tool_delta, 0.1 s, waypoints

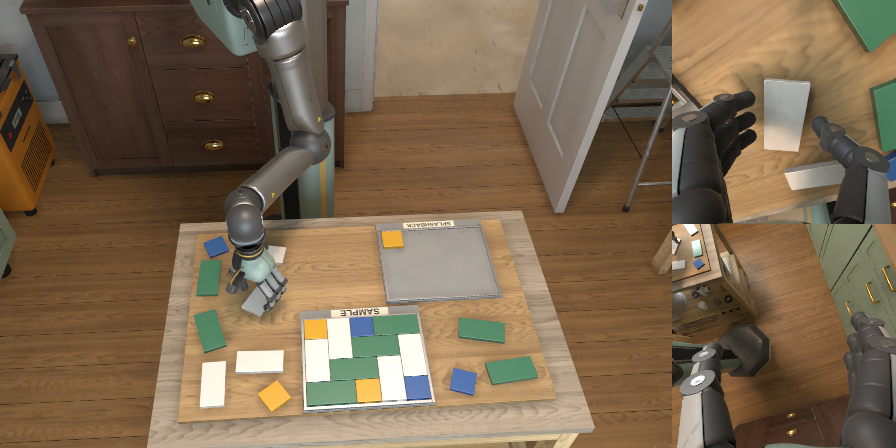R -671 731 1576, -9 80 -60, -99 1 16, 126, tips 0 -75 145, 23 74 147, 0 74 147, -23 74 147. L -177 1171 834, 2 100 -1, -88 3 48, 58, tips 0 38 145, 23 -37 146, 0 -37 147, -23 -37 147. Base. Camera 2063, 0 75 66, 100 0 0

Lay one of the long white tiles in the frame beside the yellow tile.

R500500500500500500500 L501501518500500500501t500499500i500500500m500500500r500500500 B500500500
